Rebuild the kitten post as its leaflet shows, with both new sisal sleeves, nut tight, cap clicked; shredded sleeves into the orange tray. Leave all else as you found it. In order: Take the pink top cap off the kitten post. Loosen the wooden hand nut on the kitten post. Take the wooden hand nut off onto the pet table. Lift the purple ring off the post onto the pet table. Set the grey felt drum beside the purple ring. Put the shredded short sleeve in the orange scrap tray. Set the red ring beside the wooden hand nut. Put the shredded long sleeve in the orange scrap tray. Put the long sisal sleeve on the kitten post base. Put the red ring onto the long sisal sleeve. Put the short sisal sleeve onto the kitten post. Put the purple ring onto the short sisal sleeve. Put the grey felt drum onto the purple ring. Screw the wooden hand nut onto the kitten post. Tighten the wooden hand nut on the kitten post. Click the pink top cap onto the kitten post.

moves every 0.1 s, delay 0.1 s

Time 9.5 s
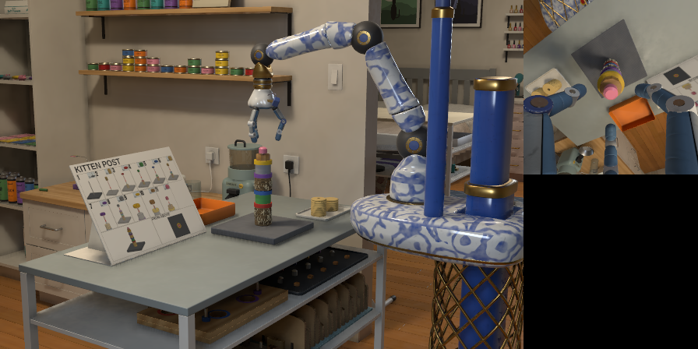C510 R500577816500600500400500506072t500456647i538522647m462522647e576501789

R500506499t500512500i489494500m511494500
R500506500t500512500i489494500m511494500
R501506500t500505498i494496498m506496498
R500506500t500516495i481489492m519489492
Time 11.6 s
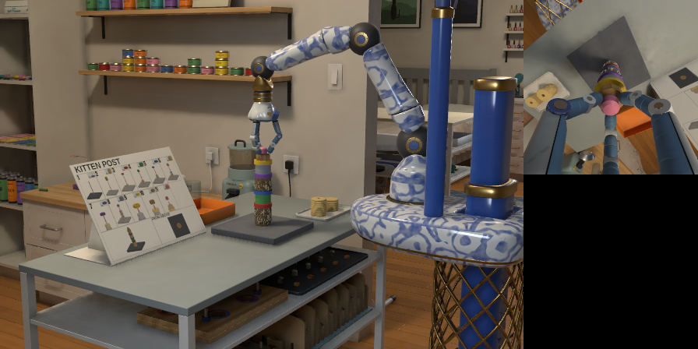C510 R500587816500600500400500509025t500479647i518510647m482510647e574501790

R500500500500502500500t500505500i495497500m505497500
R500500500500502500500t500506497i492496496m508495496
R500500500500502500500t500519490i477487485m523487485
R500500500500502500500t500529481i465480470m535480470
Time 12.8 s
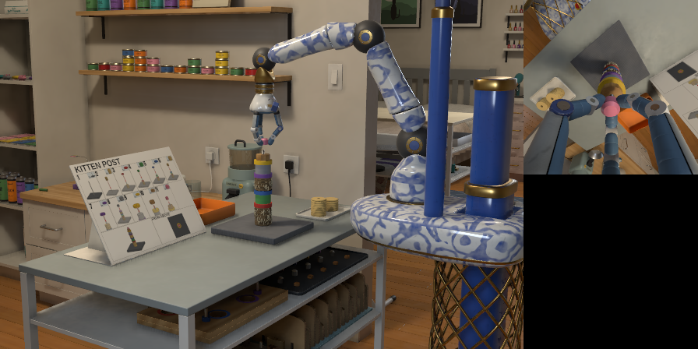C510 R503579812500600500402500521017t500483645i514509645m486509646e579499787

R521513461500523499500
R516529465500527499500i466477469
R509540473499529500500
R502548480499530500500
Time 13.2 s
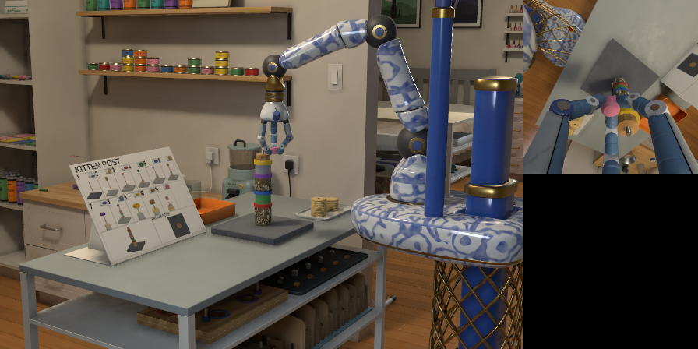C510 R509590797500600500418500557017t500483645i514509645m486509646e584497782

R498553484500530500500
R495555488500530500500
R494555490499529501500
R495551491499526501500m534477469
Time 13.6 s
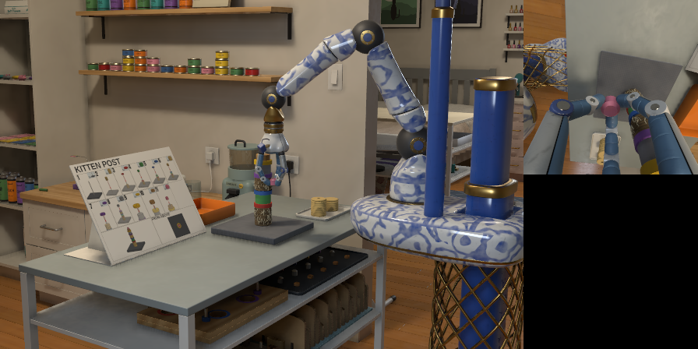C510 R508614791501600500450501587017t500483645i514509645m487509645e572502780

R495546493500523501500
R496544494500519501500
R496544496500515501500
R497538498500509501500
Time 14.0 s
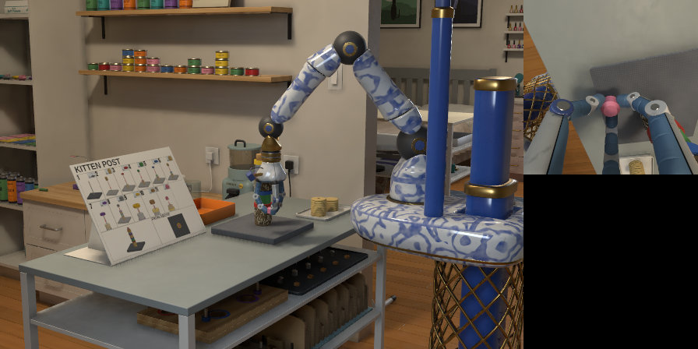C510 R506631788501600500476500597017t500483645i514509645m487509645e562508778

R498531499
R500521500
R500513500
R500506500m533476469
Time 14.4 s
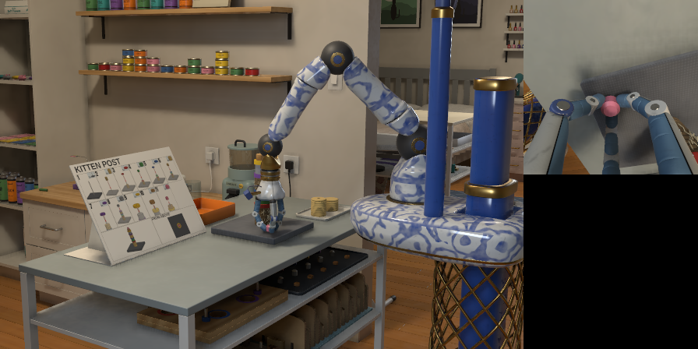C510 R506644788500600500481500598017t500483645i514509645m487509645e553515778

R500501500500500500500
hold
hold
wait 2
R500500500500501500500t500516492i481487487m519486487
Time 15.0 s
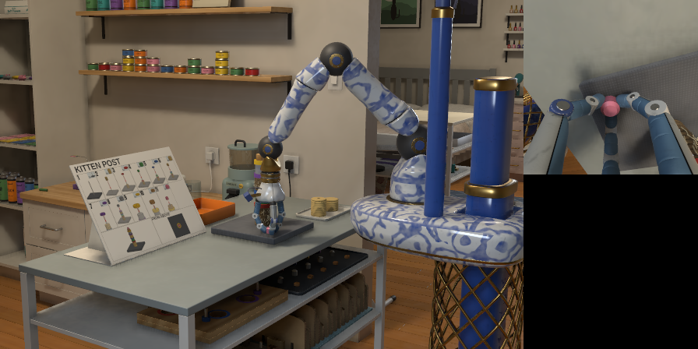C510 R506644788500600500481500598017t500483645i514509645m486509645e553516778

R500500500500502500500t500501500i499500500m501500500
R500500500500502500500t500499500i501500500m499500500
R500499501500502500500t500499500i501501500m499501500
R500500501500502500500t500499499i501501499m499501499
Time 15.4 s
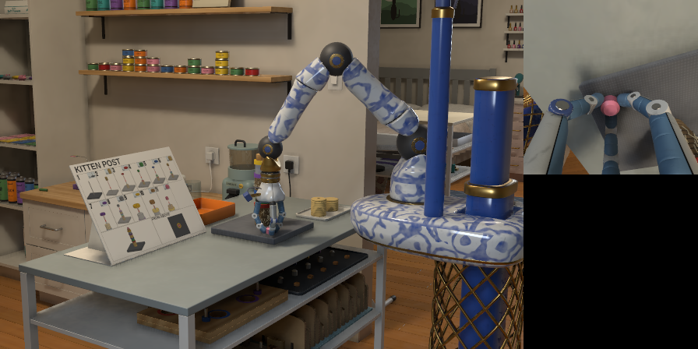C510 R506644788500600500484500599022t500480646i516510646m484510646e553516778

R500500500500502500500t500498499i501501499m499501499
R500500500500502500500t500491500i508505500m491505500
R500498500500502500500t500484500i515508500m486508500
R501489500t500485501i515508501m485508501
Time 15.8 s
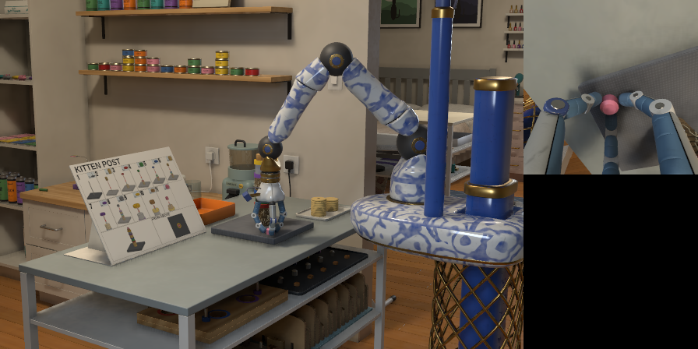C510 R506644788500600500487500599038t500472646i522514646m478514646e553516778

R502479500500502500500
R504470500500507500500
R507464499500512500500
R512460499500519500500
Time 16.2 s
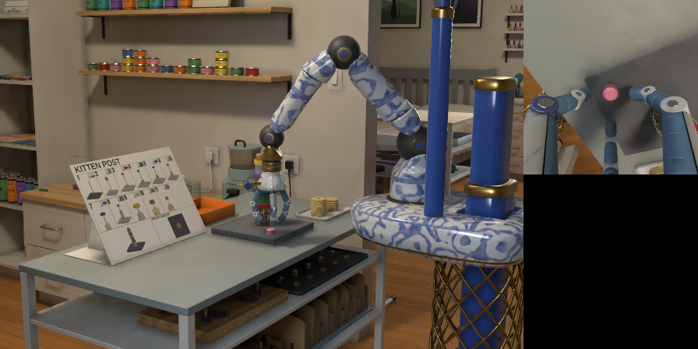C510 R507632788499600500497500600059t500463647i532519646m468519646e561508776

R515458499500525499500
R516456500500529499500
R516455501500531499500
R513456504500532499500
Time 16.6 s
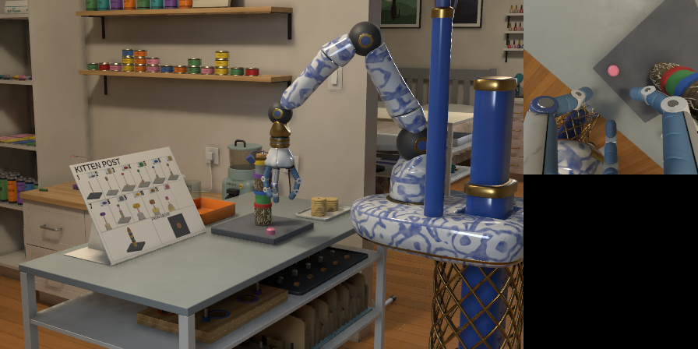C510 R514613788499600499537501593059t500463647i533519646m467519646e577499774

R508459508500532499500
R501463513500531498500
R496467517500531498500
R491470521501531499500
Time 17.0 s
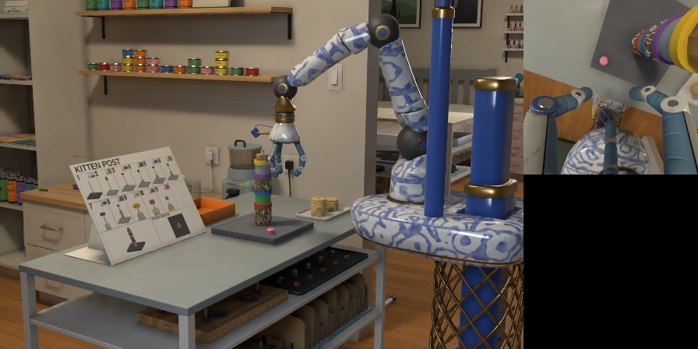C510 R515597793499600499576501565059t500463647i533519646m467519646e586496775

R487473524501531499500
R483475528500532499500
R480478531500532500500e480508498
R478481532500530500500
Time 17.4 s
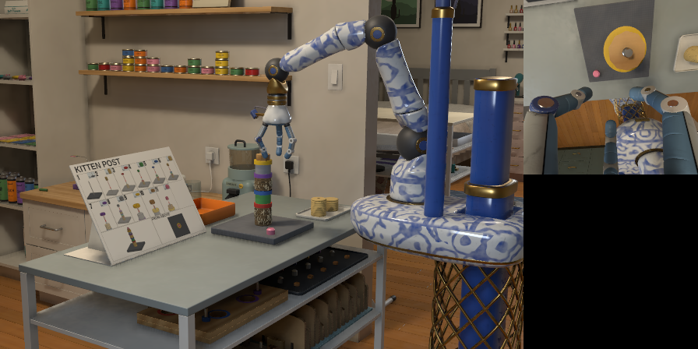C510 R508585805500600499597500523059t500463647i533519646m467519646e581498775

R478483531501528500500
R482487526501522500500
R488492518500514500500
R494496509500507500500
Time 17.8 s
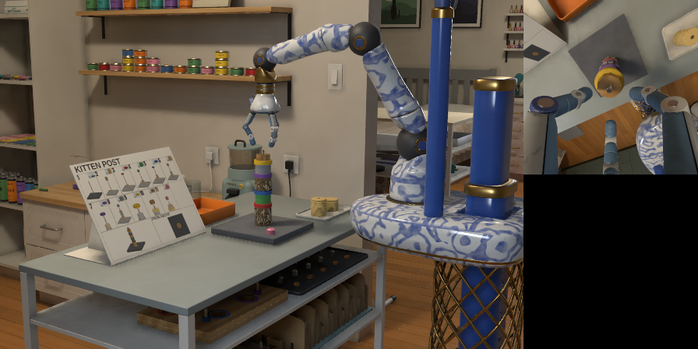C510 R501579815500600499600500491059t500463647i533519646m467519646e571502776

hold
hold
hold
R499507500t500503500i498499500m502499500
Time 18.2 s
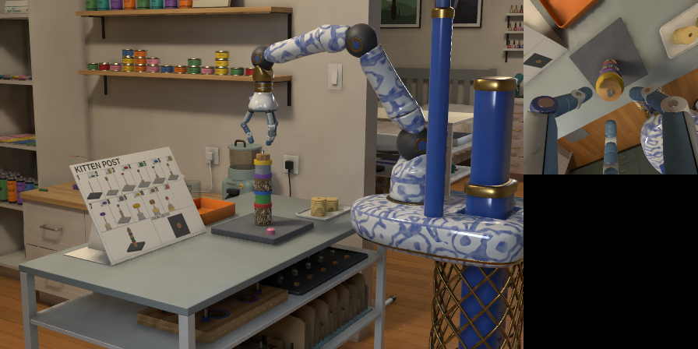C510 R500579816500600500599500489059t500463647i533519646m467519646e570503777

R498514500t500504499i495497499m505497499
R498519500t500513497i484491495m516491495
R500521500t500502500i498499500m502499500
R501520500t500498501i503501501m497501501
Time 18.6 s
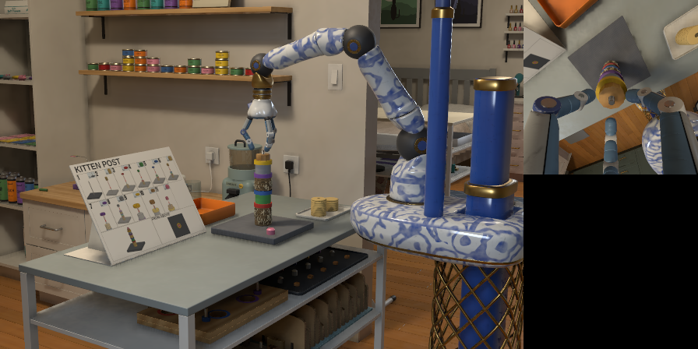C510 R500586816500600500599500489041t500470645i524514644m476514644e569504776

R500516500
R500508500i504502501m496502501
R500502499
hold
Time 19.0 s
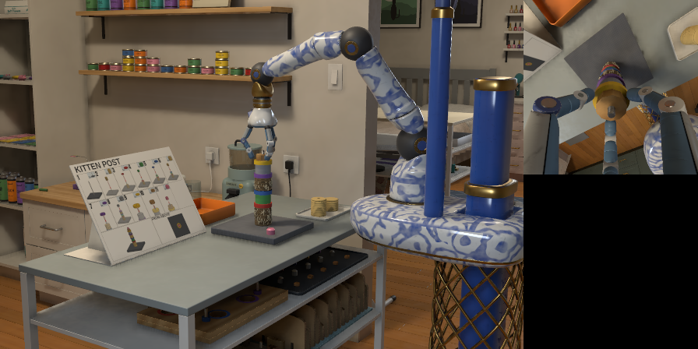C510 R500591816500600500599500489052t500466647i530517646m470517646e567505776

hold
Rt500503500i498499500m502499500
R500500500500498500500t500508500i493496500m507496500
R500500500500497500500t500512500i490494500m510494500
R500499501500497500500t500512500i490494500m510494500
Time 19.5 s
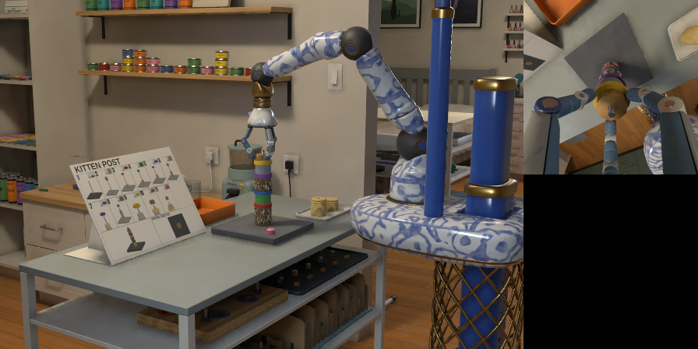C510 R500591816500600500600500491044t500471647i527515646m473515646e567505776

R500499500500498500500t500500499i499499499m501500499
R500500500500498500500t500503497i493496496m506497496
R500500500500497500500t500508496i488493494m511494494
R500500500500493501500t500510496i486492494m513493495
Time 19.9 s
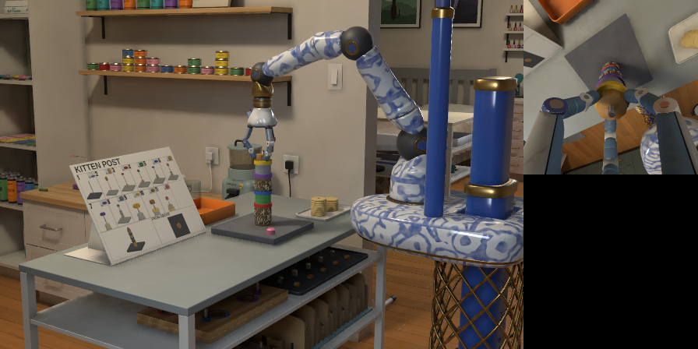C510 R500591816500600500600500494039t500474646i525515646m476513646e567505777

R500499500500475501500t500510496i485491493m514493494
R500499500500454500500t500511495i484489492m516492493
R500499500500444500500t500512495i483488492m519493492
R501498500500443500500
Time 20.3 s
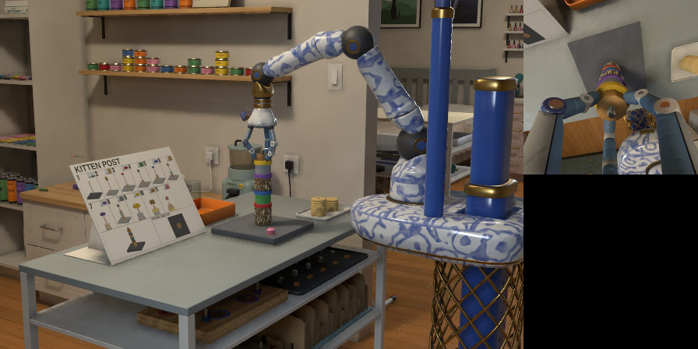C510 R500591816500600500591500541037t500475645i523515646m476512646e568504779

R500498501500442500500
R500499501500442501500m519494492
R500498501500443501500
R500498501500443500500
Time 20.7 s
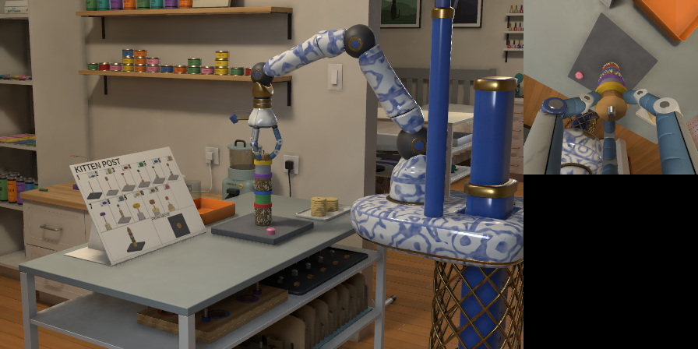C510 R500591816500600500538500592036t500475645i523514646m476512646e570503782

R499498501500442500500
R499498501500442501500
R499498501500442501500
R499498501500443500500
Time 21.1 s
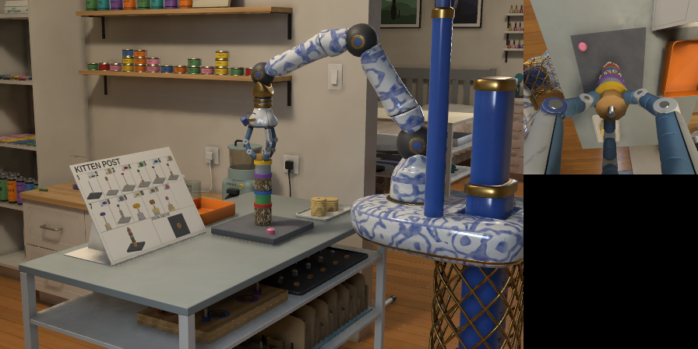C510 R500591816500600500445500584036t500475646i524513646m476512646e572502787

R498498501500443500500m520495492
R498498501500443500500
R498498500500442500500
R498498500500442500500
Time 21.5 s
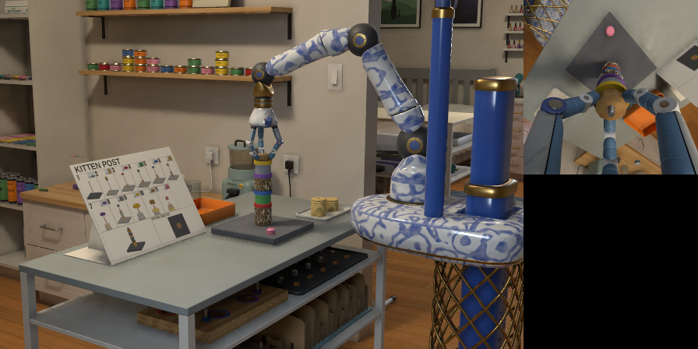C510 R500591816500600500401500513036t500474646i524512646m477512646e573502790

R499498500499443500500
R499498500500443500500
R499498500500442501500
R499498499500442501500t500513495i481492492
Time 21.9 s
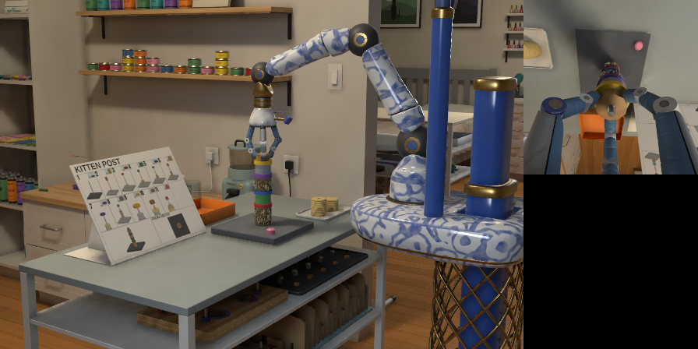C510 R500591816500600500426500433036t500474646i525512646m477512646e574502794

R499498499500443500500
R499498499500443500500
R499498499500443500500
R500498500500442500500
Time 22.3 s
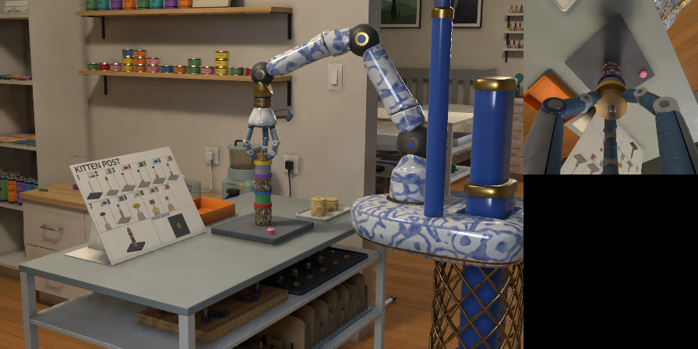C510 R500591816500600500492500400036t500475646i525512646m478512646e575503797

R500498500500442500500
R500498500500447501500i480491491m518494492
R500498500500467501500
R501498500500488500500
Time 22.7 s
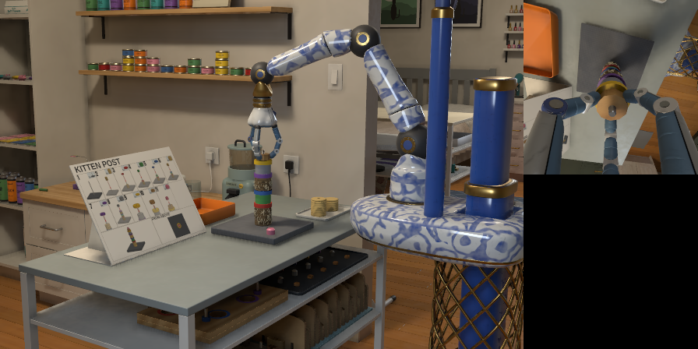C510 R500591816500600500573500432036t500476646i525514646m477513646e576503801

hold
hold
R500498500500501500500t500509497i485493494m514495495
R500498500500502500500t500503499i495497498m505498498
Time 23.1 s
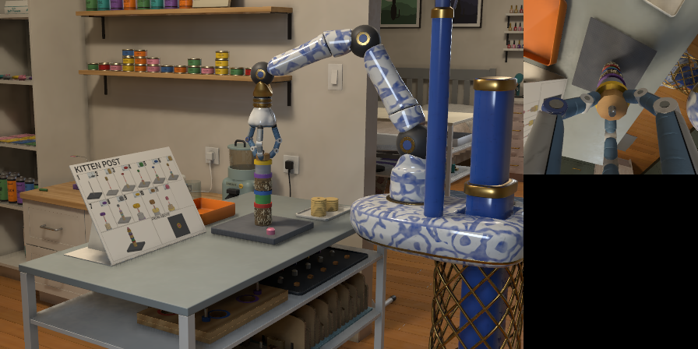C510 R500591816500600500576500435036t500476646i525514646m477513646e576503801

R501498500500503500500t500499500i501500500m499500500
R501499500500507500500t500499500i501501500m499500500
R501499500500526500500t500498500i501501500m499501500
R500499500500546500500t500498500i501502500m499501500
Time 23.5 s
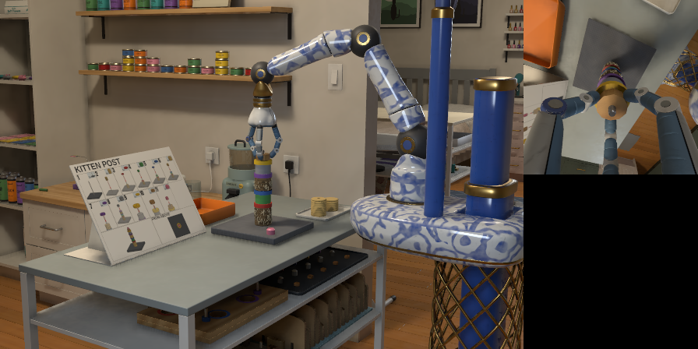C510 R500591816500600500569500428041t500474646i527514647m475514646e576503800

R500500500500556500500t500495500i503503500m496502500
R500500500500558500500t500494500i503502500m495502500
R500500499500558500500m496502500
R500500499500558500500m498501500e496498488
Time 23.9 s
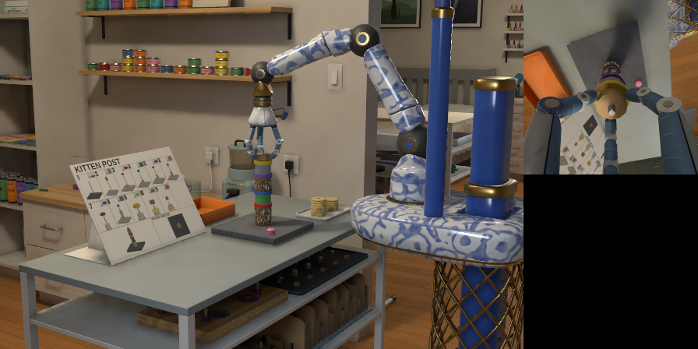C510 R500591816500600500504500400048t500469646i529516647m472516646e575503797

R500500500500558500500
R500500500500558500500
R500500500500557500500
R500500500500557500500
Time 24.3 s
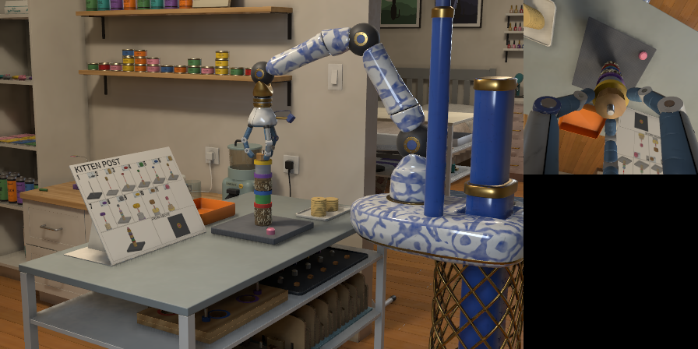C510 R500591816500600500426500433052t500466646i530517647m471517646e574502793

R500499500500558500500
R500500500500558500500
R500500500500557500500
R501500500500558500500
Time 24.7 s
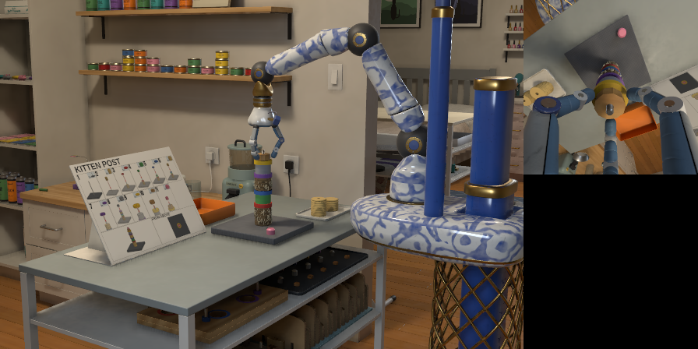C510 R500591816500600500403500523052t500466646i530517647m471517646e572502789

R501500500500558500500
R500500500500558500500
R499500500500558500500
R500499500500557500500
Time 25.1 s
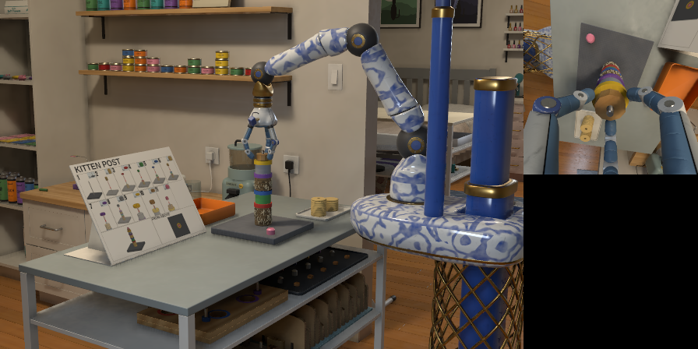C510 R500591816500600500456500590052t500466646i530517647m471517646e571502786

R501499500500557500500
R501500500500558500500
R500500500500558500500
R500500500500558500500
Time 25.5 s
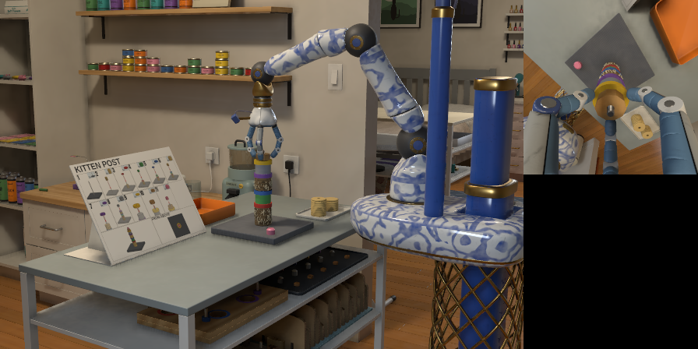C510 R500591816500600500540500592052t500466646i530517647m471517646e570503783

R500500500500557500500
R500500500500558500500e494503488
R500500500500558499500
R500500500500553499500
